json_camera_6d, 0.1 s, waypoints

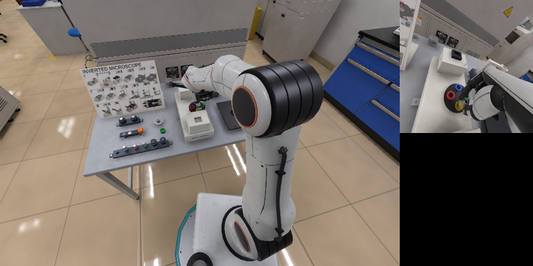R -8 -165 868, -1 61 79, 27 -76 59, 0, tips 7 52 177, 37 79 178, 9 63 99, -14 59 88, -31 58 80. Base. Camera 1435, 0 -60 -80
{"arm": {"position": [-0.008, -0.165, 0.868], "rotation": [-0.964, -0.216, 0.156, 0.266, -0.765, 0.587], "gripper": 0.000, "thumb": [0.007, 0.052, 0.177], "index": [0.037, 0.079, 0.178], "middle": [0.009, 0.063, 0.099], "ring": [-0.014, 0.059, 0.088], "little": [-0.031, 0.058, 0.080]}, "base": [0.000, 0.000, 0.000]}

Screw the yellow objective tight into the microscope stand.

{"arm": {"position": [-0.007, -0.165, 0.868], "rotation": [-0.965, -0.208, 0.161, 0.263, -0.773, 0.577], "gripper": 0.000, "thumb": [0.014, 0.053, 0.176], "index": [0.031, 0.077, 0.176], "middle": [0.009, 0.063, 0.097], "ring": [-0.014, 0.059, 0.089], "little": [-0.030, 0.058, 0.079]}, "base": [0.000, 0.000, 0.000]}
